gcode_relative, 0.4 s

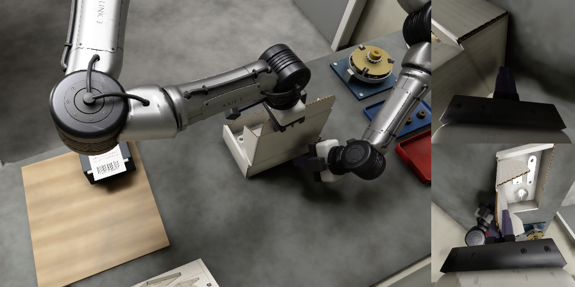R 375 -47 225, 0 17 -99, -100 1 0, 2. L 407 33 44, -59 -38 -71, 80 -15 -59, 0. Base. Camera 715 -378 866, -46 24 -85, 43 90 2

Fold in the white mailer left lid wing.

T1 G91 G1 X0.0 Y0.0 Z0.0 A0.0 B0.0 C0.0 S0.0
T2 G91 G1 X-11.8 Y-0.9 Z-0.8 A0.0 B0.0 C0.0 S0.5
